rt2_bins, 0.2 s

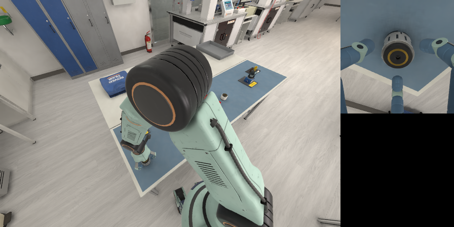R 275 272 57, 0 -1 -100, -92 -38 1, 68, tips 0 -42 146, 36 21 146, -36 21 146. Base. Camera 44 188 730, 59 -18 -79, -29 -96 0

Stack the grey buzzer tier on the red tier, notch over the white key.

0 128 128 114 128 128 128 132 128 128 128 128 128 128 128 128 128 128 128 128
